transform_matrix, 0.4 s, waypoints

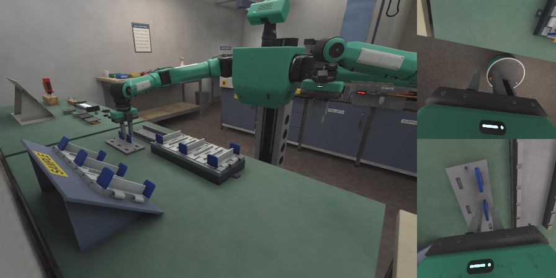R 710 -352 52, 0 0 -100, -100 1 0, 23. L 417 378 210, 0 -1 -100, 1 -100 1, 26. Base. Camera 1154 556 409, -69 -61 -38, -66 75 0
right matrix: -0.005 -1.000 -0.004 0.710 -1.000 0.005 0.003 -0.352 -0.003 0.004 -1.000 0.052; gripper: 0.023
left matrix: 1.000 0.010 0.001 0.417 0.010 -1.000 -0.005 0.378 0.001 0.005 -1.000 0.210; gripper: 0.026
base: 0.000 0.000 0.000

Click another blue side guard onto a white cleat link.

right matrix: -0.006 -1.000 -0.004 0.710 -1.000 0.006 0.003 -0.351 -0.003 0.004 -1.000 0.052; gripper: 0.000
